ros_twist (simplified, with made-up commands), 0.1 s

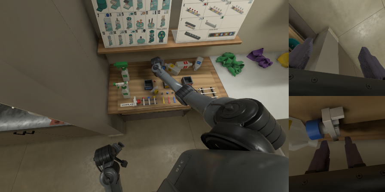R 536 -678 906, 17 -64 -75, 83 50 -24, 33. L 310 90 938, 0 0 -100, 0 100 0, 94. Base. Head -50 65. Camera 199 -47 1675, 28 -33 -90, -77 -64 0

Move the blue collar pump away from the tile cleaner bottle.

right_twist: {linear: {x: 0.012, y: -0.047, z: -0.051}, angular: {x: 0.00, y: 0.01, z: 0.03}}
right_gripper: {position: 0.033}
left_twist: {linear: {x: 0.000, y: 0.000, z: 0.000}, angular: {x: 0.00, y: 0.00, z: 0.00}}
left_gripper: {position: 0.094}
cmd_vel: {linear: {x: 0.000, y: 0.000}, angular: {z: 0.00}}
head: {pan: 0.00, tilt: 0.00}
